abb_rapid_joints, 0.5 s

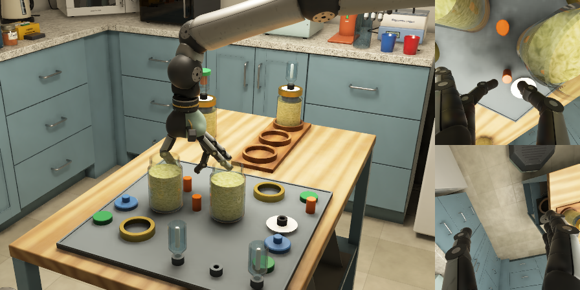R joints -36 135 38 111 -69 29 55, 492 -321 333, 0 0 -100, 0 100 0, 126, tips 0 -75 145, 23 74 147, 0 74 147, -23 74 147. L joints 86 42 -126 38 -62 27 -42, 603 555 72, 0 0 -100, 72 70 0, 34, tips 0 27 145, 23 -98 133, 0 -24 147, -23 -102 129. Torso joints 840. Base. Camera -105 1401 615, 54 -74 -40, -80 -60 1
T_ROB_R: MoveAbsJ [-36.2,134.6,37.9,111.4,-69.0,29.0,54.7], vmax, fine, tool0;
T_ROB_R: g_MoveTo 126.1;
T_ROB_R: Set_thumb [0.0,-75.3,145.1];
T_ROB_R: Set_index [23.0,73.6,146.7];
T_ROB_R: Set_middle [0.0,73.6,146.7];
T_ROB_R: Set_ring [-23.0,73.6,146.7];
T_ROB_L: MoveAbsJ [86.4,41.8,-125.6,37.8,-62.2,27.4,-42.2], vmax, fine, tool0;
T_ROB_L: g_MoveTo 33.5;
T_ROB_L: Set_thumb [0.0,26.7,144.8];
T_ROB_L: Set_index [23.0,-98.1,133.1];
T_ROB_L: Set_middle [0.0,-24.5,146.7];
T_ROB_L: Set_ring [-23.0,-102.3,129.4];
Set_torso [839.8];
Set_base [0.0,0.0,0.0];

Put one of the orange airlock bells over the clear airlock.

T_ROB_L: MoveAbsJ [84.5,41.6,-124.8,37.1,-60.3,27.1,-41.7], vmax, fine, tool0;
T_ROB_L: g_MoveTo 31.9;
T_ROB_L: Set_thumb [0.0,25.2,144.8];
T_ROB_L: Set_index [23.0,-102.7,128.7];
T_ROB_L: Set_middle [0.0,-22.7,146.8];
T_ROB_L: Set_ring [-23.0,-102.4,129.3];
Set_base [-0.1,0.1,0.0];
